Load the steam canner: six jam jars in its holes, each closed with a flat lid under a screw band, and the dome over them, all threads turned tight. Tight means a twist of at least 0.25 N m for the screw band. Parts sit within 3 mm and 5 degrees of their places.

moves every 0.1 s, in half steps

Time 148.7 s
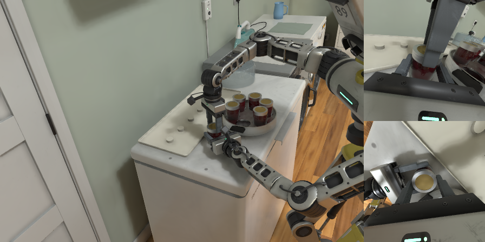C532 R516673505500600500470500595059e570607552 L514680509461509592592500539059e569664396

R500500500500618500500
R500500500500618500500
R500500500500618500500
R500500500502618500500
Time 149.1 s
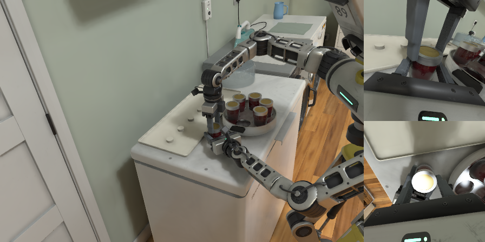C532 R516674505500600499556500583059e570606551 L514680509461509592592500539059e569664396

R500500500502618500500e500492498
R500500502500618500500
R500500502500618500500
R498500500500618500500e500492498
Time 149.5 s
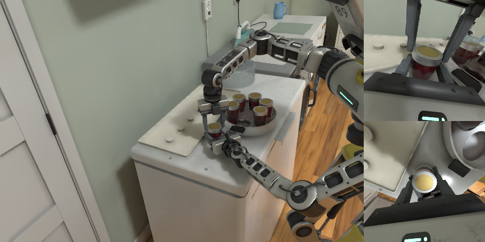C532 R516674505500600500599500511059e570606551 L514680509462509592593500538059e569664396

R498502499500600500500
R500500500500574500500
R500500500500542500500
hold
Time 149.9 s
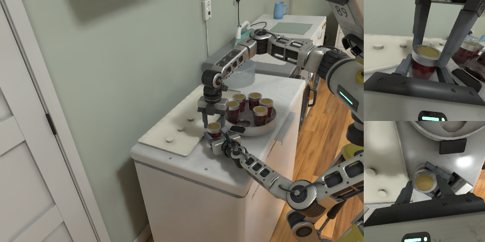C532 R516674505500600500591500459060e570605551 L514680509462509592593500538059e569663396

hold
R500500500500504500500 L500500500500496502531
hold
L500500500500498500500
